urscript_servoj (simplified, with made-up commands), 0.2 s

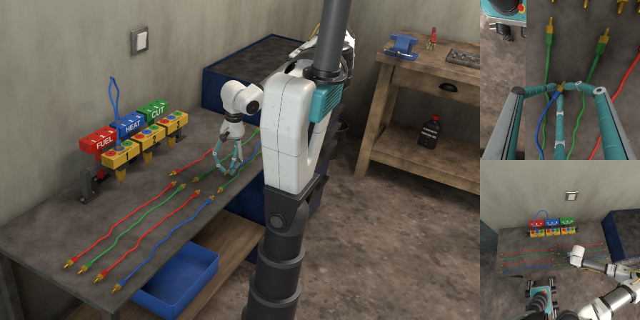R joints 82 77 -124 130 58 -61 85, 357 -356 16, 0 0 -100, 92 -39 0, 16, tips 0 -14 201, 13 7 200, -12 7 200. Torso joints 444. Base. Camera -289 876 929, 38 -76 -53, -87 -49 8
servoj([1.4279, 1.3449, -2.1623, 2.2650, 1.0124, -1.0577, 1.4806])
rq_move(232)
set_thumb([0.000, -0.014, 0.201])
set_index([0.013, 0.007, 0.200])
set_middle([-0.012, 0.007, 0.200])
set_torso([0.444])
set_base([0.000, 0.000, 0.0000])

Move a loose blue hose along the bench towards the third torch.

servoj([1.4289, 1.3433, -2.1613, 2.2663, 1.0135, -1.0601, 1.4825])
rq_move(254)
set_thumb([0.000, -0.001, 0.197])
set_index([0.005, -0.003, 0.197])
set_middle([-0.005, -0.002, 0.197])
set_base([0.000, 0.000, -0.0001])
